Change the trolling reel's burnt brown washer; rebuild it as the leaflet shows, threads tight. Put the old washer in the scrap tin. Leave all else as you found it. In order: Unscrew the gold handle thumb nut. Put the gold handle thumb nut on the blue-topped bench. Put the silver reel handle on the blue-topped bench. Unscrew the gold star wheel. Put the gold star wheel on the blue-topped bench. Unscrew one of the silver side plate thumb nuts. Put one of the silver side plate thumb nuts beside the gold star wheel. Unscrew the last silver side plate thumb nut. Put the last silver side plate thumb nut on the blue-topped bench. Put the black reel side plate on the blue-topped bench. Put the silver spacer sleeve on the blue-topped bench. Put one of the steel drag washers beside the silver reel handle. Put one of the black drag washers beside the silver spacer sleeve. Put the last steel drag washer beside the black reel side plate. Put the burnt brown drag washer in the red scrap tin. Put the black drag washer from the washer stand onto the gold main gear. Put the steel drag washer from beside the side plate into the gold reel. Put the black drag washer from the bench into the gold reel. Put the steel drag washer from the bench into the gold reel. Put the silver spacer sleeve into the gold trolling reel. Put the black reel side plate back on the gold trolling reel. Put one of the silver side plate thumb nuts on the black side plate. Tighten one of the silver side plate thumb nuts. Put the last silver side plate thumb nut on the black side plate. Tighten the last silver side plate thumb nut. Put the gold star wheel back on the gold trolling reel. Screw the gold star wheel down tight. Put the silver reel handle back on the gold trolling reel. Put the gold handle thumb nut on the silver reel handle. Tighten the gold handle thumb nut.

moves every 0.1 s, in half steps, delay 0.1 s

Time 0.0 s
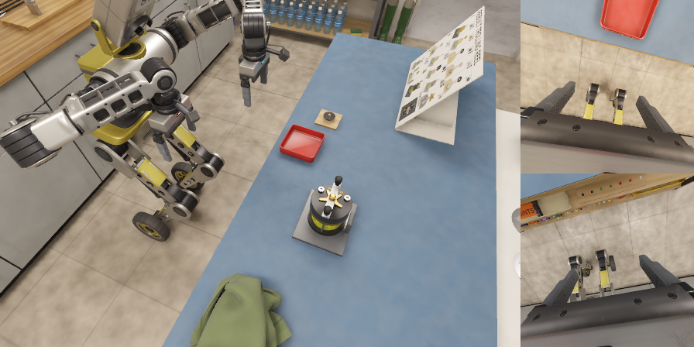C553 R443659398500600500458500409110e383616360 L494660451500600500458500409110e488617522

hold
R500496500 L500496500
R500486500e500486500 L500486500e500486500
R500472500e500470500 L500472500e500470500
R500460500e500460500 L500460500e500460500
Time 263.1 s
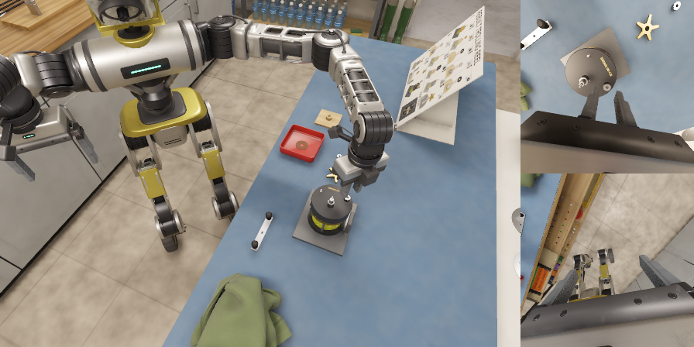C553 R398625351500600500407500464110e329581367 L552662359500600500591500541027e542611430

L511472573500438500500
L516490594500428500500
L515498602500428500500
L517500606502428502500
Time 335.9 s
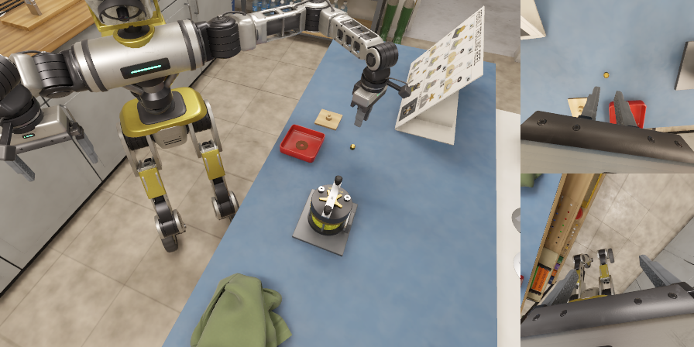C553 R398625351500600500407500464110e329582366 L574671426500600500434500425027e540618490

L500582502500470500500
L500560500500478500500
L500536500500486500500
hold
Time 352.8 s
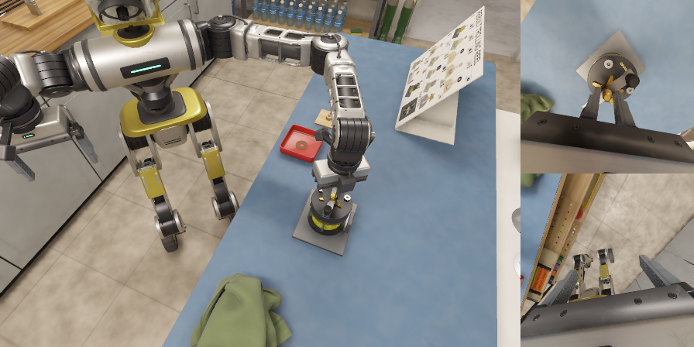C553 R398625351500600500407500464110e329582366 L541664355500600500598500522023e541612427

L500500500500410500500
L500500500500392500500e500494502
L500500500500388500500
L500498500500388500500
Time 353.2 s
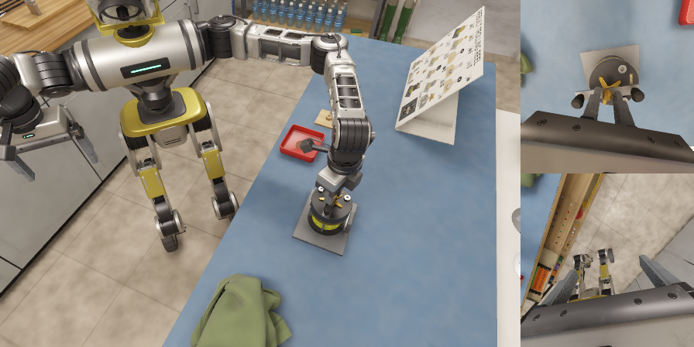C553 R398625351500600500407500464110e329582366 L541664355500600500563500578023e541612427

L502500500500388500500
L502500500500388500500e500496500
L500500500500388500500
L500500500500390500500
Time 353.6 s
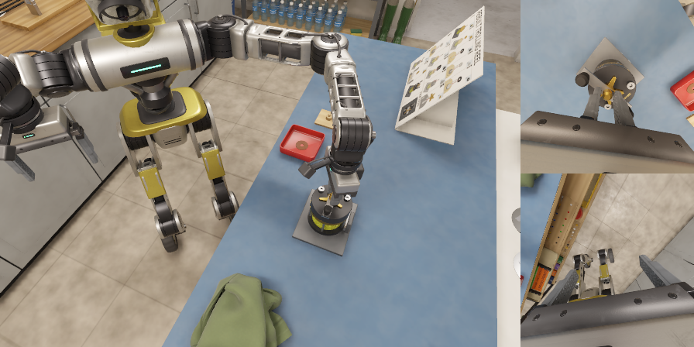C553 R398625351500600500407500464110e329582366 L541664355500600500471500596023e541612427

L500502500500390500500
L500500500500388500500e500492502
L498500500500388500500
L500498500500388500500
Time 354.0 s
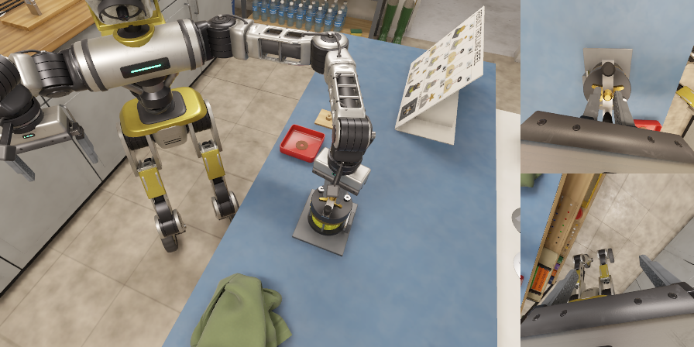C553 R398625351500600500407500464110e329582366 L541664355500600500414500551023e541612427

L500502502500388500500
L500500500500388500500
L500500500500390502500e500492502
L498500500500390500500
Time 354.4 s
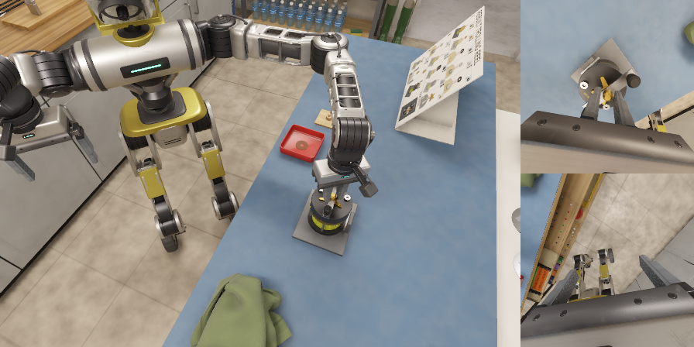C553 R398625351500600500407500464110e329582366 L541664355500600500405500468023e541612427

L500498500500388500500
L500500500500388500500
L500500500500388500500
L500500500500388500500e500496502
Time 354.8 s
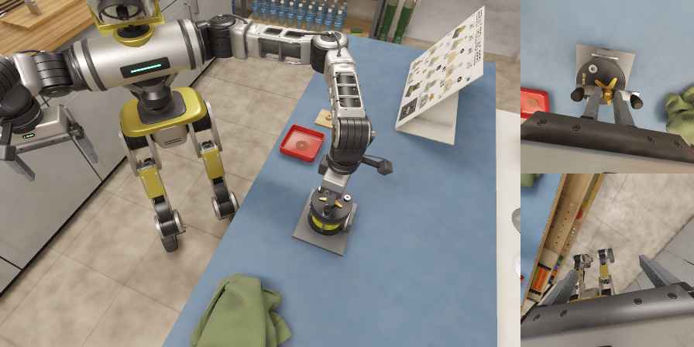C553 R398625351500600500407500464110e329582366 L541664355500600500462500408023e541611427

L500500500500396500500
L500500498500436500500
hold
hold
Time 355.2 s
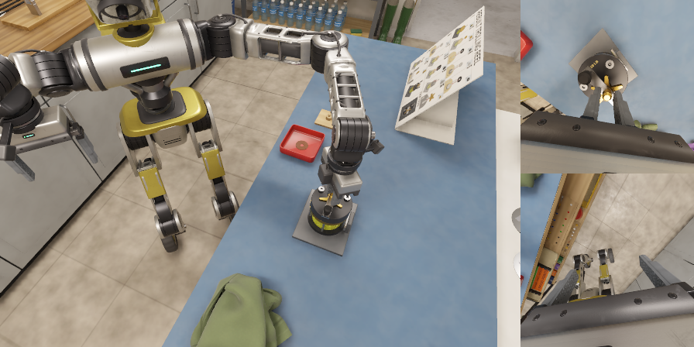C553 R398625351500600500407500464110e329581366 L541664355500600500521500402023e541611427

hold
L500500502500500500486
hold
L500500500
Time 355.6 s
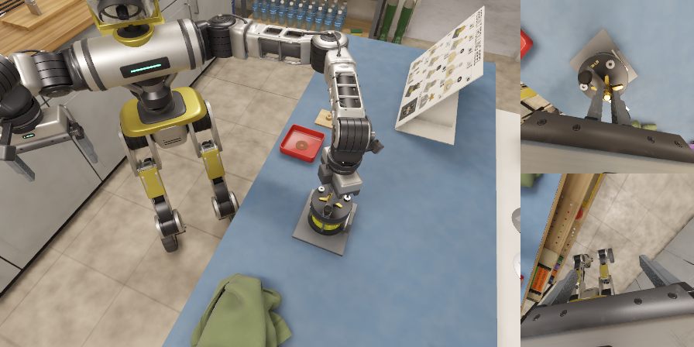C553 R398625351500600500407500464110e329582366 L541664355500600500521500402015e541611427

hold
L500500500500526500500
L500500500500572500504
L500500500500602500500e500500500
L500500500500610500500
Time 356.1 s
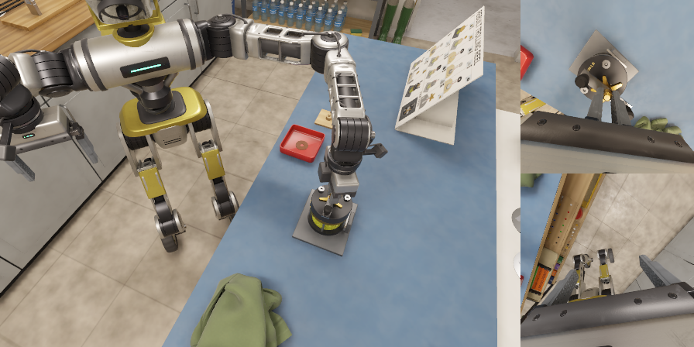C553 R398625351500600500407500464110e329582366 L541664355500600500496500400015e541611427

L500500500500610500500e500498500
L500500500500610500500
L500500500500612500500
L500500500500612500500e500498500
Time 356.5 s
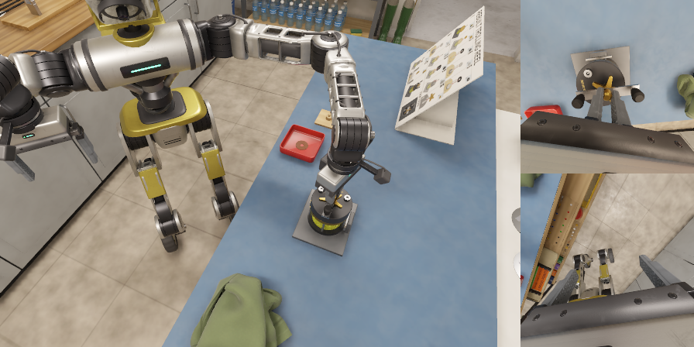C553 R398625351500600500407500464110e329582366 L541664355500600500422500437015e541611427

L500500500500612500500
L500500500500612500500
L500500500500612500500
L500500500500612500500e500496502
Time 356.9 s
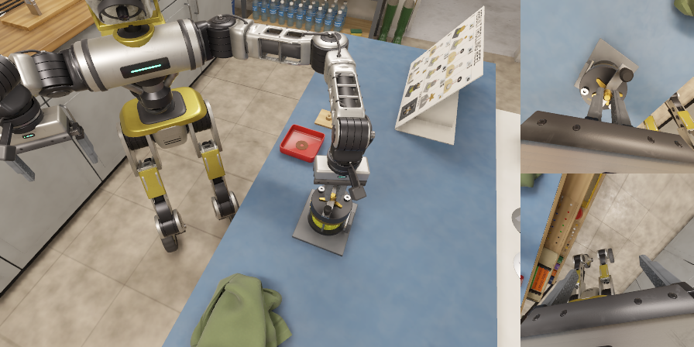C553 R398625351500600500407500464110e329582366 L541664355500600500402500518015e541612427

L500500500500610500500
L502500500500610500500
L502500500500612500500
L502500500500612500500
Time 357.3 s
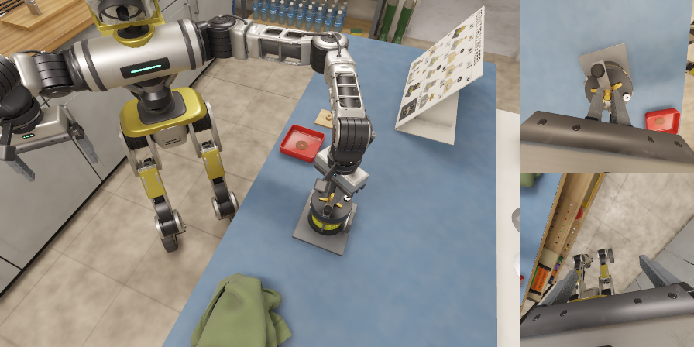C553 R398625351500600500407500464110e329582366 L541664355500600500449500586015e541612427

L502500500500612500500e500496502
L502500500500612500500
L502500500500612498500
L502500500500610498500
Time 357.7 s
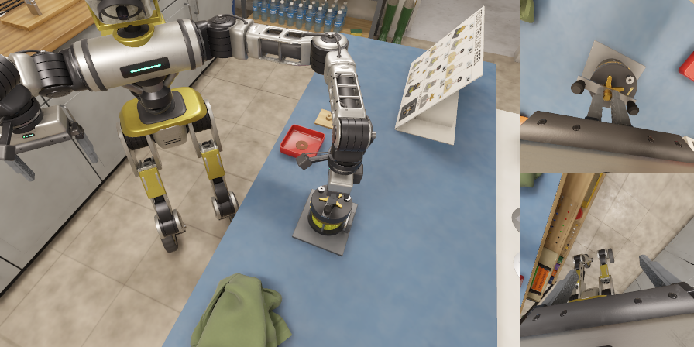C553 R398625351500600500407500464110e329582366 L541664355499600500532500595015e541612427

L500500500500610500500e500496502
L500500500500612500500
L500500500500586500500
L500500500500540500500
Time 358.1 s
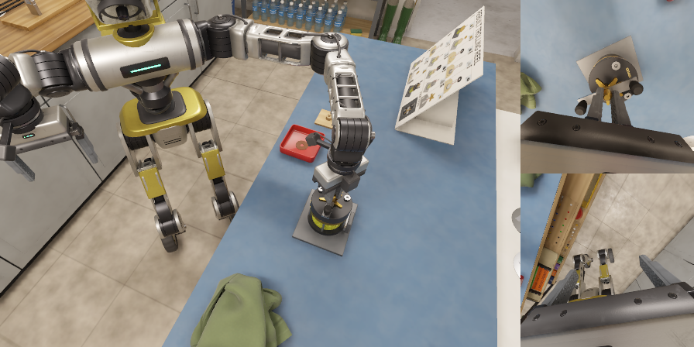C553 R398625351500600500407500464110e329582366 L541664355500600500592500539015e541612427

L500500500500510500500
hold
hold
L500500500500500500510
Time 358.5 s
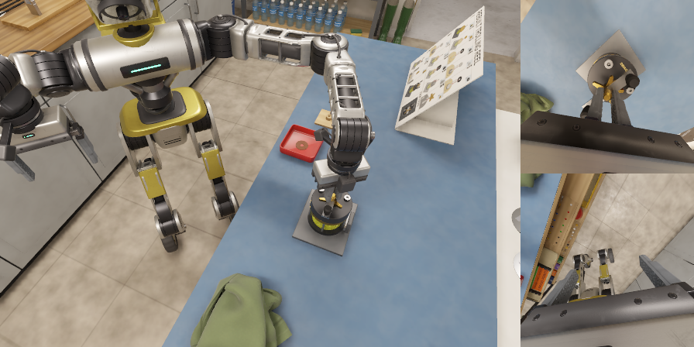C553 R398625351500600500407500464110e329582366 L541664355500600500598500521015e541612427

L500500500500500500508
hold
hold
L500500500500474500500
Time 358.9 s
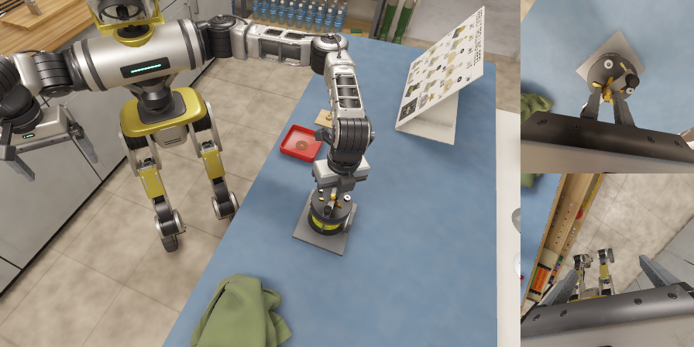C553 R398625351500600500407500464110e329582366 L541664355500600500598500521023e541612427

L500500500500430500500
L500500500500400500500e500496502
L500500500500390500500
L500500500500388500500
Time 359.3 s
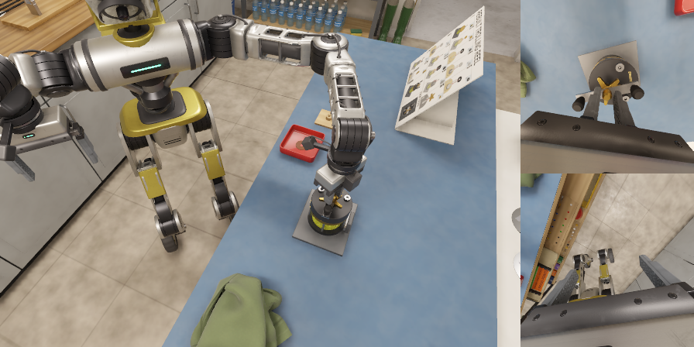C553 R398625351500600500407500464110e329582366 L541664355500600500571500570023e541612427

L502500500500388500500
L500500500500388500500e500492502
L500500500500388500500
L500500500500388500500
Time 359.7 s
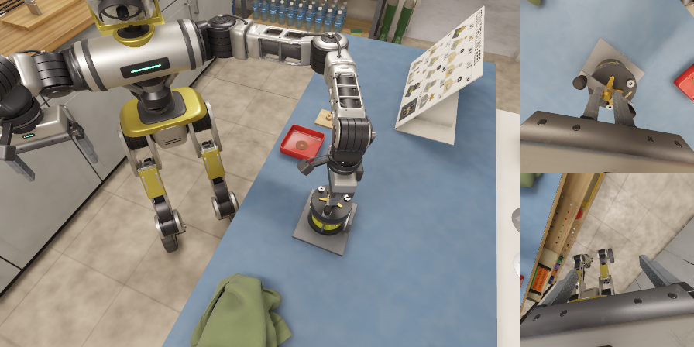C553 R398625351500600500407500464110e329582366 L541664355500600500493500600023e541612427

L500502500500388500500
L500500500500388500500
L500500500500390500500e500494502
L500500500500390500500
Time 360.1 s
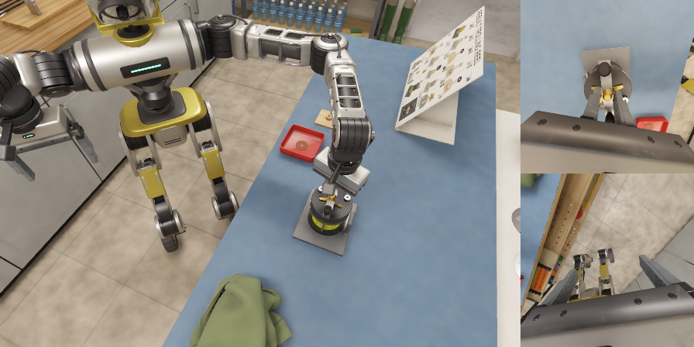C553 R398625351500600500407500464110e329582366 L541664355500600500420500560023e541612427

L500498500500388500500
L500500500500388500500
L500500500500388500500e500496502
L498500500500388500500
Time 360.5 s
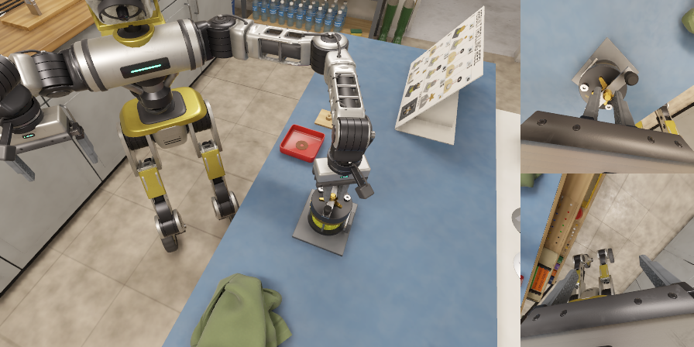C553 R398625351500600500407500464110e329582366 L541664355500600500402500479023e541612427

L498500498500390500500
L500502500500390502500e500496500
L502500500500388500500
L500498500500388500500
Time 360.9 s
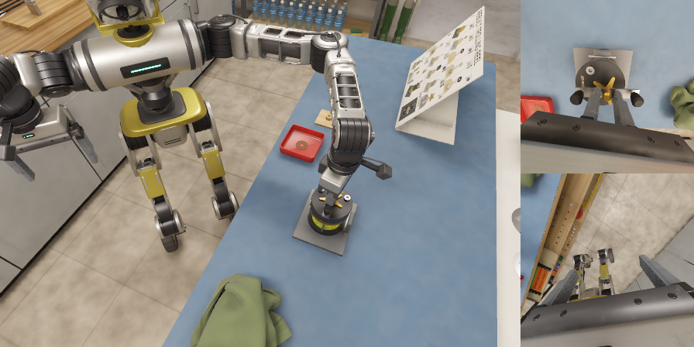C553 R398625351500600500407500464110e329582366 L541664355500600500452500412023e541611427

L498500500500388500500
L500500500500414500500
L500500500500460500500e500494502
hold
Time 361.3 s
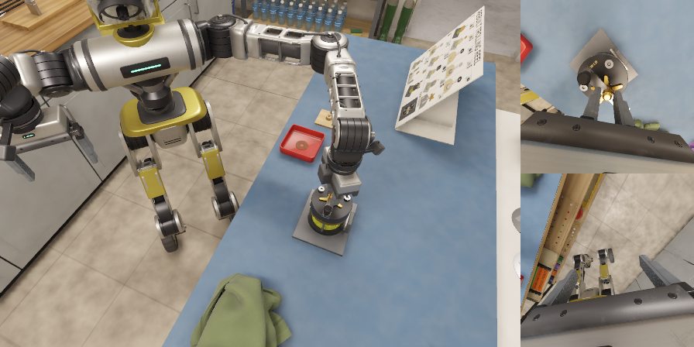C553 R398625351500600500407500464110e329582366 L541664355500600500520500402023e541611427

L500500500
hold
L500500500500500500477
hold
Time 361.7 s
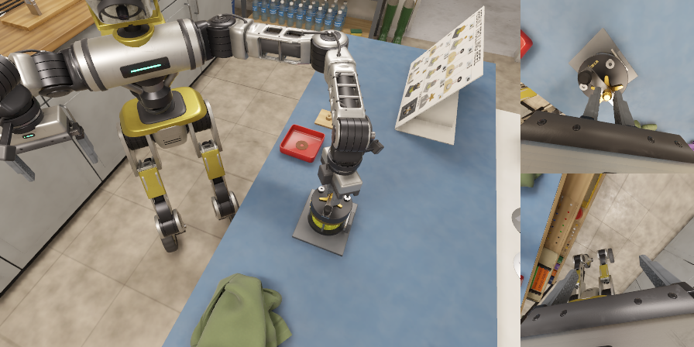C553 R398625351500600500407500464110e329582366 L541664355500600500521500402022e541611427

L500500500
hold
L500500500500524500500
L500500500500564500500
L500500500500590500500
